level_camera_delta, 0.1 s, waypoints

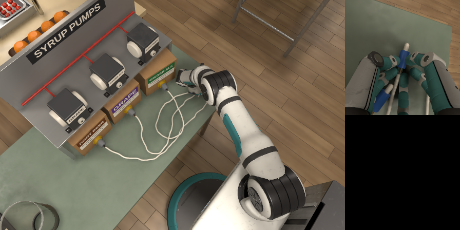R 227 1303 695, 50 83 25, 18 18 -97, 23, tips 0 -21 147, 21 -7 147, 13 18 147, -8 15 144, -15 -7 144. Base. Camera 1321, 4 93 38, 100 -4 0

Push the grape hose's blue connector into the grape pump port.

R502507498499499500490t500505500i495502500m497496500r498498503l499502503 B500499500
